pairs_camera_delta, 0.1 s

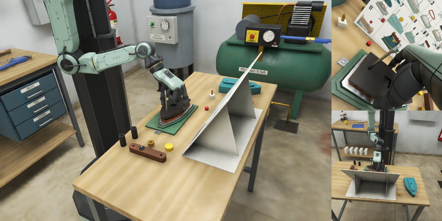R 36 -28 1076, 1 89 46, 86 22 -45, 59, tips 19 4 149, 19 109 150, 8 54 76, -13 51 67. Base. Camera 1433, -7 -84 -54

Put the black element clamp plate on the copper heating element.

position x=+1 y=+8 z=+5 rotation rx=-0.1 ry=+0.2 rz=-0.4 grip=-15 thumb thumb_x=+1 thumb_y=+43 thumb_z=-5 index index_x=+4 index_y=-44 index_z=-5 middle middle_x=+0 middle_y=+0 middle_z=+0 ring ring_x=+0 ring_y=+0 ring_z=+0 | base forward=+0 left=+0 turn_left=+0.0
